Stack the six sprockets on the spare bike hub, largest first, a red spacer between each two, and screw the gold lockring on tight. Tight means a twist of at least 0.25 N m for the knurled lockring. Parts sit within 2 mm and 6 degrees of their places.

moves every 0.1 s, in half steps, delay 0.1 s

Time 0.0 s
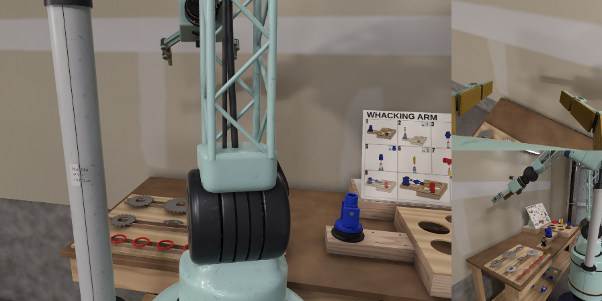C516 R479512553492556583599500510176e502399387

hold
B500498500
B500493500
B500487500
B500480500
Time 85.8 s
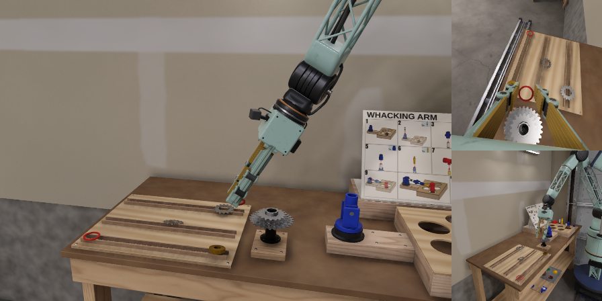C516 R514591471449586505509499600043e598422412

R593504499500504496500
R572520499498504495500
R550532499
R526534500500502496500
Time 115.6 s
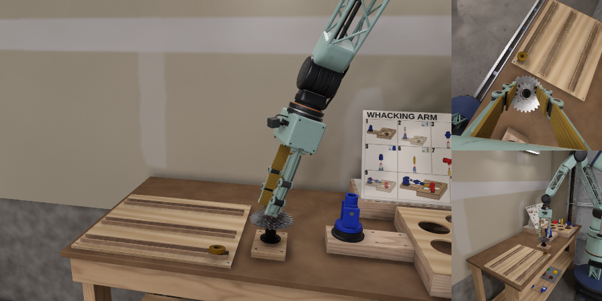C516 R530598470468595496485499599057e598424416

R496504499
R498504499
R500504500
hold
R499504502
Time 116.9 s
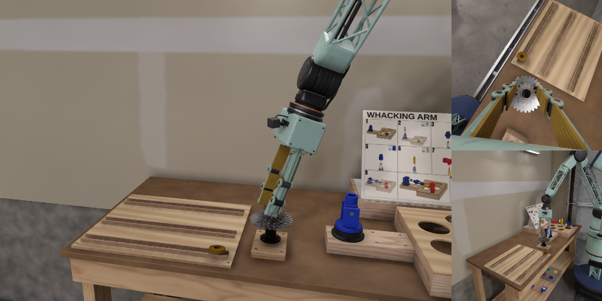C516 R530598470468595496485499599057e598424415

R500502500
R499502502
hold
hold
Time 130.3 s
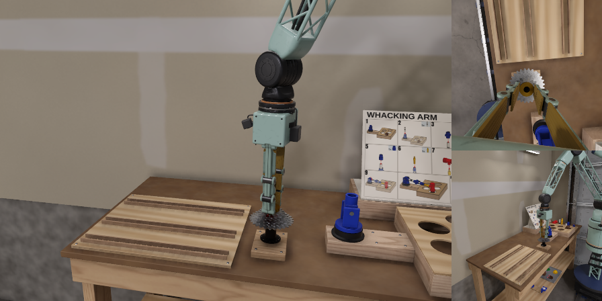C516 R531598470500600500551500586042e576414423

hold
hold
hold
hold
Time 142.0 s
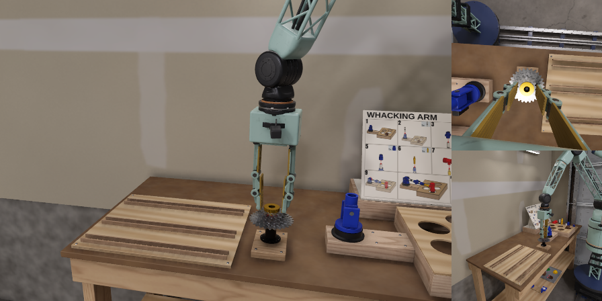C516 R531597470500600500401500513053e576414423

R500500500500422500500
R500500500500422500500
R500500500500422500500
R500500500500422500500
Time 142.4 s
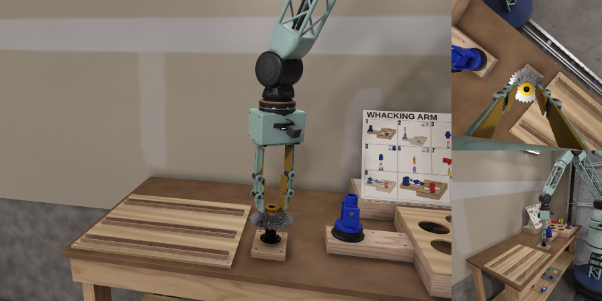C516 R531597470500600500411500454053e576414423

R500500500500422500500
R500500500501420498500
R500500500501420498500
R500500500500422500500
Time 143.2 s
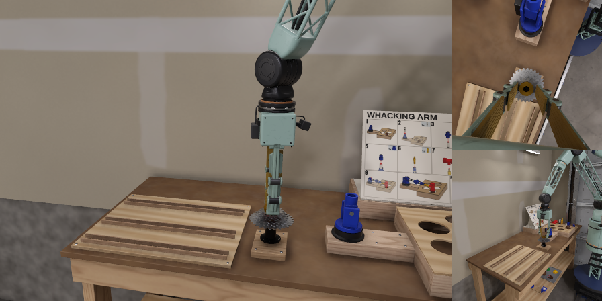C516 R531597470500600500512500401053e576414423

R500500500500422500500
R500500500500422500500
R500500500500422500500
R500500500500422500500
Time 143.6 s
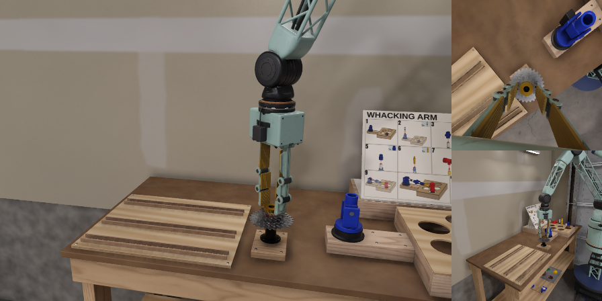C516 R531597470500600500566500425053e576414423

R500500500500422500500
R500500500500422500500
R500500500500422500500
R500500500500422500500
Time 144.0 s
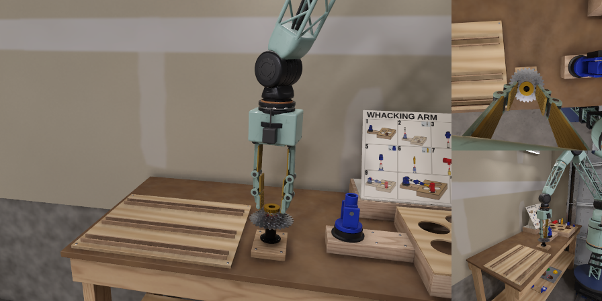C516 R531597470500600500597500475053e576414423

R500500500500422500500
R500500500500422500500
R500500500500428500500
R500500500500438500500
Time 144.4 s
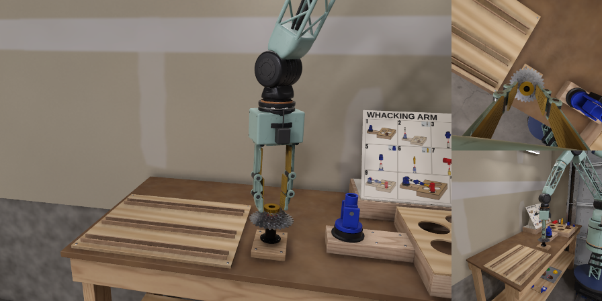C516 R531598470500600500594500533053e576414423

R500500500500464500500
R500500500500488500500
hold
R500500500500502500460
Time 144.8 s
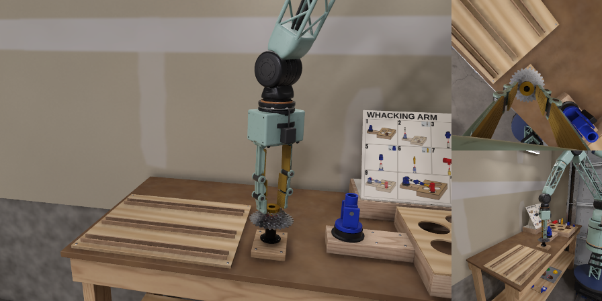C516 R531598470500600500587500549053e576414423

R500500500500502500460
R500500500500500500460
R500500500500500500460
R500500500500500500490
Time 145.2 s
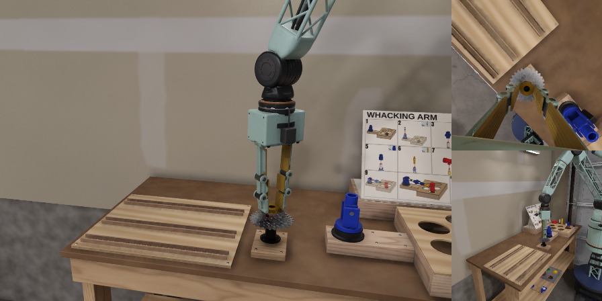C516 R531597470500600500588500548041e576414423

R500500500500500500490
R500500500500500500490
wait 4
R500500500500528500500
R500500500500556500500
R500500500500570500500
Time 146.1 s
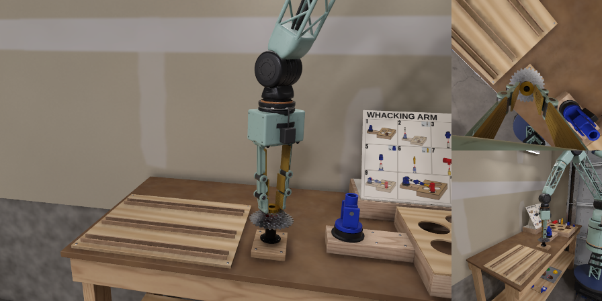C516 R531598470500600500594500535041e576414423

R500500500500576500500
R500500500500578500500
R500500500500578500500
R500500500500578500500
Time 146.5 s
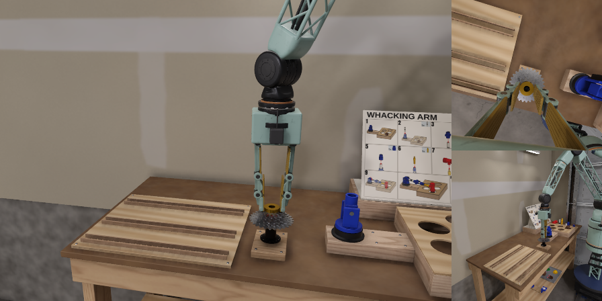C516 R531598470500600500597500478041e576414423

R500500500500578500500
R500500500500578500500
R502500501500578500500
R502500501500580500500
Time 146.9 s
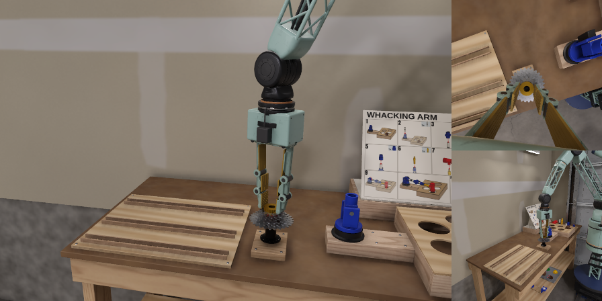C516 R531598470500600500568500427041e576414423

R502500501500580500500
R501500498500578500500
R503500499500578500500
R503500499500578500500
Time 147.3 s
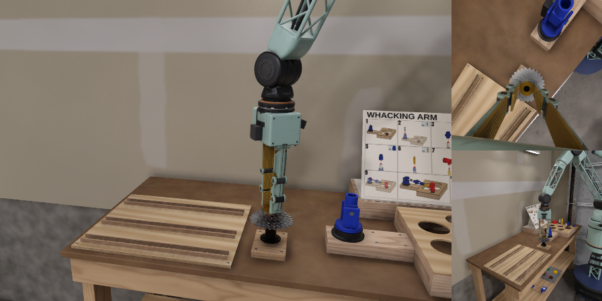C516 R531598470500600500514500401041e576414423

R503500499500578500500
R503500499500578500500
R501500498500580500500
R501500498500580500500
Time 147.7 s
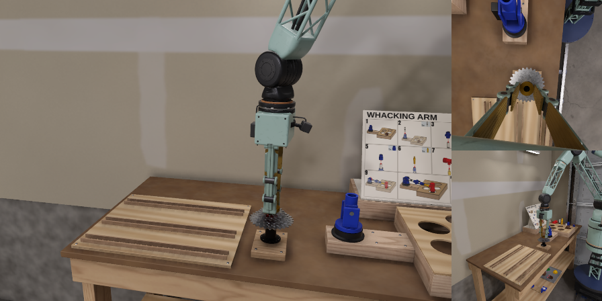C516 R531598471499600500455500411041e576414423

R501500498498578499500
R501500498498578499500
R501500498498578499500
R501500498500578500500
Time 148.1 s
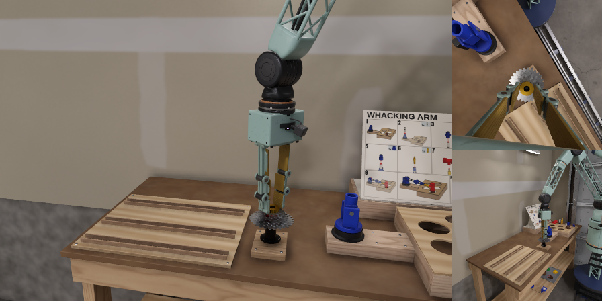C516 R531598471500600500412500452041e576414423

R501500498500580500500
R501500498500580500500
R501500498498578499500
R499500497498578499500
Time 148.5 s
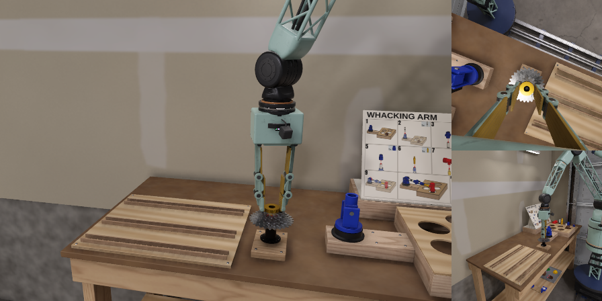C516 R531598471500600501401500511041e576414423

R499500497498578499500
R499500497500578500500
R499500497500578500500
R499500497500578500500
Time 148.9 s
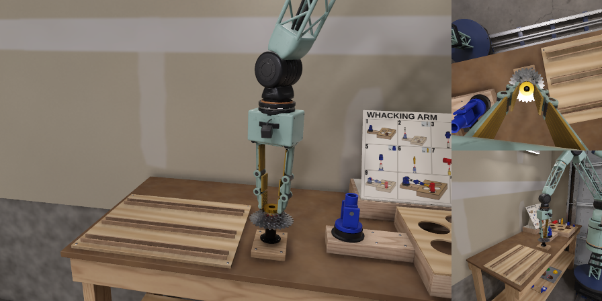C516 R531598471500600501424500565041e576414423

R499500497499578502500
R499500497499580502500
R499500497499578502500
R498500499499578502500
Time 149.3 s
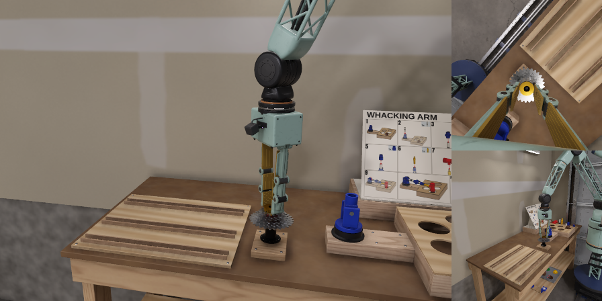C516 R532598471500600500475500597041e576414423

R498500499499578502500
R498500499500578500500
R498500499500572500500
R498500499499562502512
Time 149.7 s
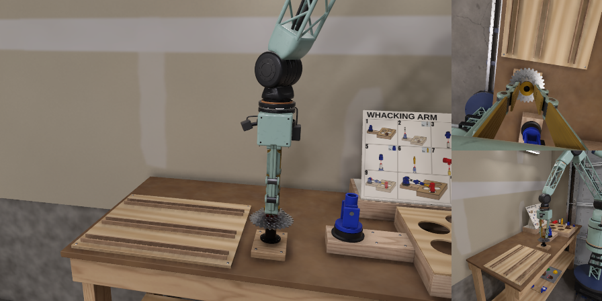C516 R532598470501600500533500594041e576415423

R498500499499538502500
hold
R500500500500500500500
hold
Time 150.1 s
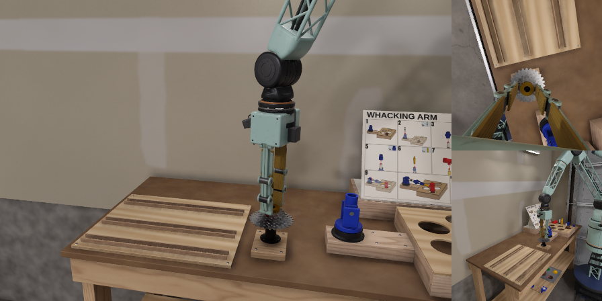C516 R531598470500600500554500584053e576415423

hold
R500500500500496500500
R500500500500472500500
R500500500500446500500
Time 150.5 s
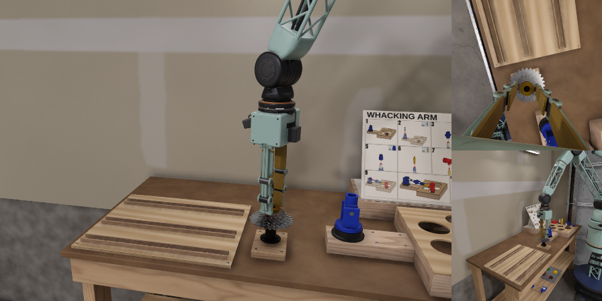C516 R531598470500600500551500586053e576414423

R500500500500432500500
R500500500500424500500
R500500500500422500500
R500500500500422500500
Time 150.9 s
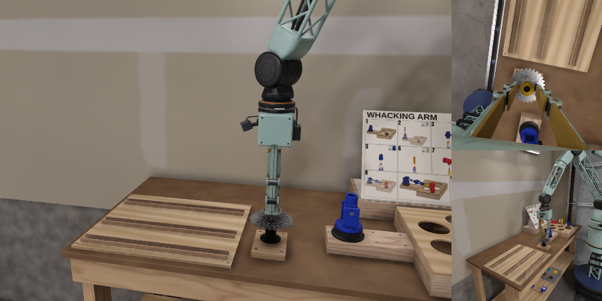C516 R531598470500600500500500600053e576414423

R500500500500422500500
R500500500500422500500
R500500500500422500500
R500500500500422500500
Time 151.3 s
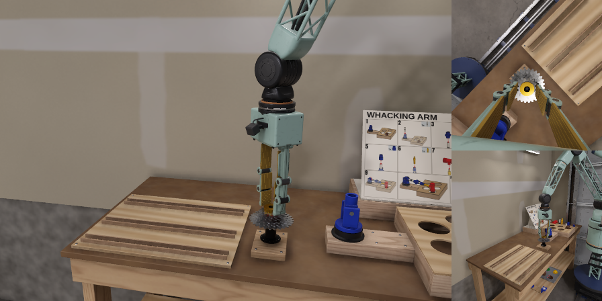C516 R531598470500600500443500582053e576414423

R500500500500422500500
R500500500500422500500
R500500500500422500500
R500500500500422500500
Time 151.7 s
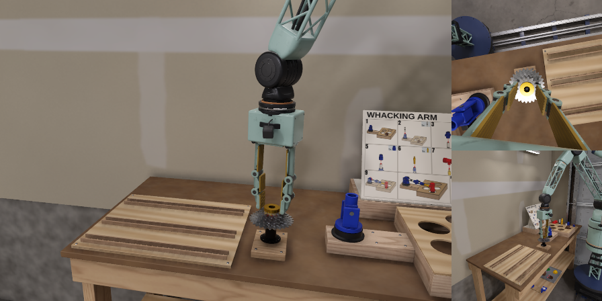C516 R531598470500600500407500536053e576414423

R500500500500422500500
R500500500500422500500
R500500500500422500500
R500500500500422500500
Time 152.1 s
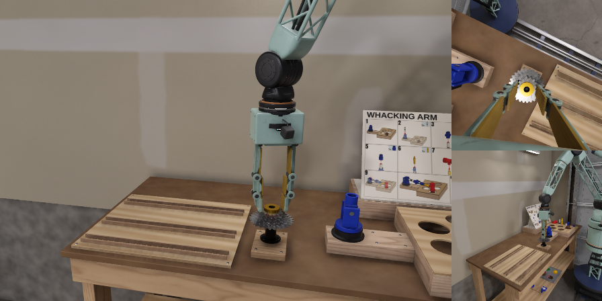C516 R531598470500600500403500476053e576414423

R500498500500422500500
R500498500500422500500
R500500500500422500500
R499502502501422498500
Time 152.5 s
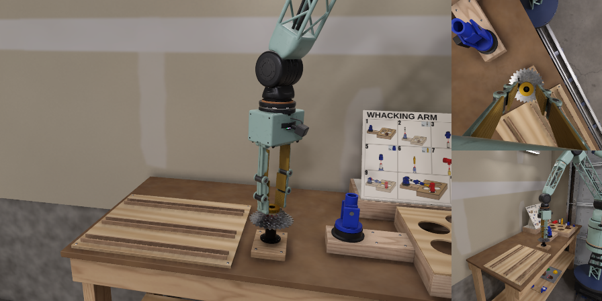C516 R531597470499600500433500425053e576414423

R500500500501422498500
R500500500500422500500
R500500500500422500500
R500500500500422500500
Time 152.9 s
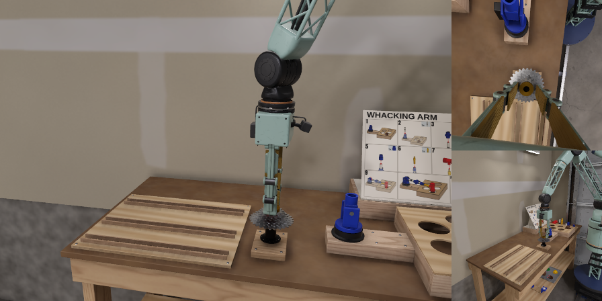C516 R531598470500600500488500401053e576414423

R500498500500422500500
R500500500500422500500
R500500500500422500500
R500500500500422500500
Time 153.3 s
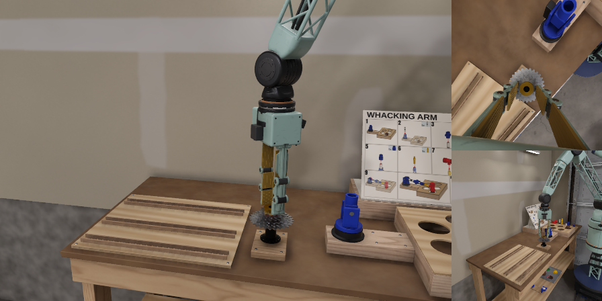C516 R531598470500600500546500411053e576414423

R500500500500422500500
R500500500500422500500
R500500500500422500500
R500500500500422500500
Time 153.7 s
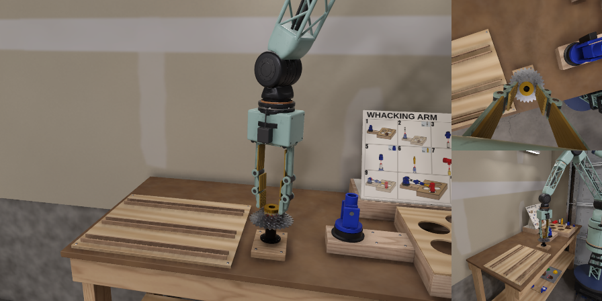C516 R531598470500600500588500453053e576414423

R500500500500422500500
R500500500500422500500
R500500500500424500500
R500500500500428500500
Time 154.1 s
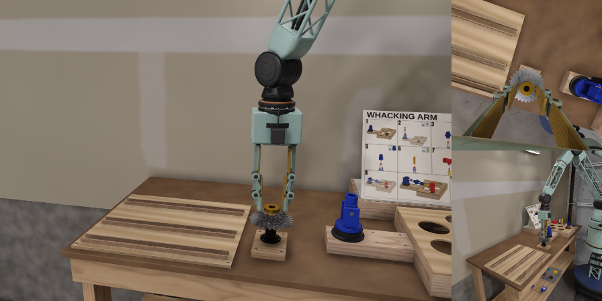C516 R531597470500600500599500511053e576414423

R500500500500438500500
R500500500500464500500
hold
hold
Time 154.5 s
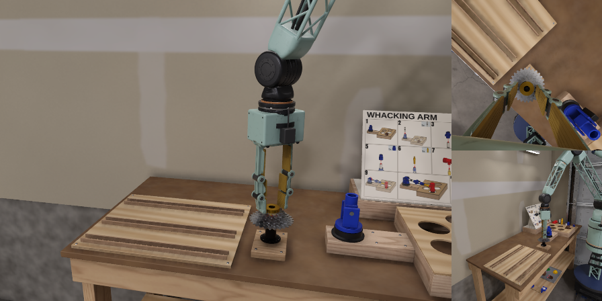C516 R531598470500600500588500547053e576414423

R500500500500502500460
R500500500500500500460
R500500500500500500460
hold
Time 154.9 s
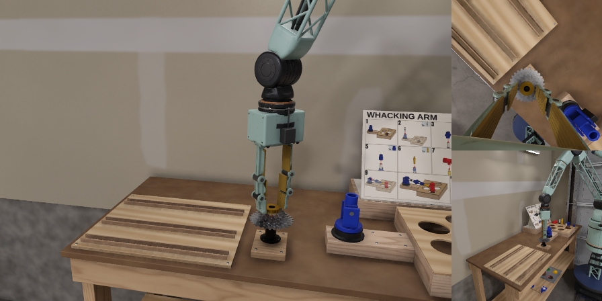C516 R531598470500600500588500547049e576414423

R500500500500500500460
R500500500500500500490
R500500500500500500490
R500500500500500500490
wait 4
R500500500500528500500
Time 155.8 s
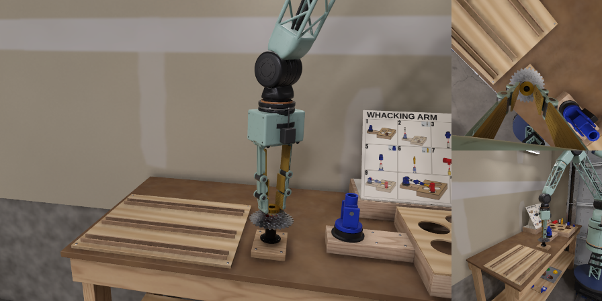C516 R531598470500600500589500547041e576414423

R500500500500556500500
R500500500500570500500
R500500500500576500500
R500500500500580500500
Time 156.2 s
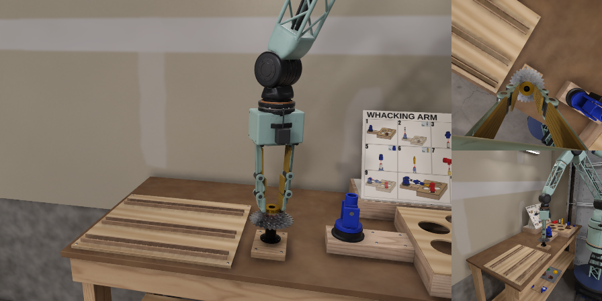C516 R531598470500600500600500506041e576414423

R500500500500580500500
R500500500500580500500
R500500500500580500500
R500500500500580500500
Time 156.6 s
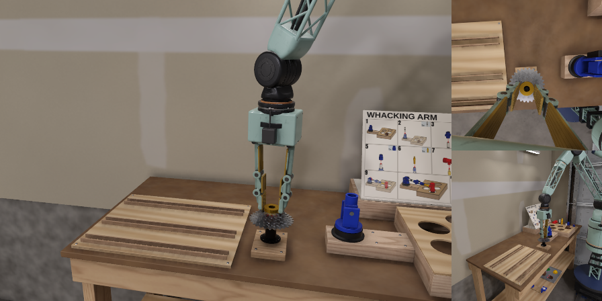C516 R531598470500600500585500447041e576414423

R500500500500580500500
R502500501500580500500
R502500501500580500500
R503500499500580500500
